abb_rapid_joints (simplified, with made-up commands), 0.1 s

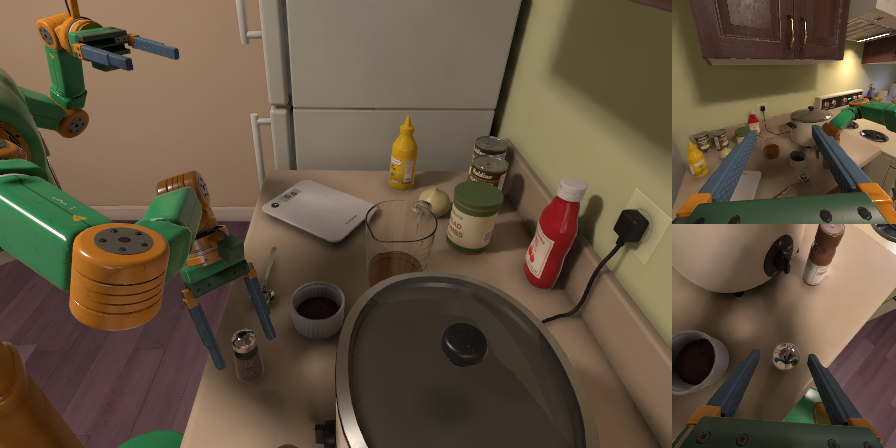R joints 68 74 -90 135 -123 105 150, 259 -331 59, 1 -48 -88, -100 -3 1, 70. L joints 36 40 3 143 -88 64 9, 318 22 371, 39 -92 -7, -92 -39 5, 80. Torso joints 904. Camera 139 -702 544, 49 64 -59, 79 -61 0
T_ROB_R: MoveAbsJ [68.4,73.9,-90.0,134.9,-122.8,105.3,150.1], v10, fine, tool0;
T_ROB_R: g_MoveTo 69.6;
T_ROB_L: MoveAbsJ [36.2,40.1,2.8,143.5,-87.5,64.1,8.8], v10, fine, tool0;
T_ROB_L: g_MoveTo 80.0;
Set_torso [904.3];

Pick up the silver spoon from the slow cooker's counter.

T_ROB_R: MoveAbsJ [73.3,66.7,-87.3,135.8,-114.1,113.1,156.6], v300, fine, tool0;
T_ROB_L: MoveAbsJ [36.1,40.1,2.8,143.4,-87.4,64.1,8.6], v10, fine, tool0;
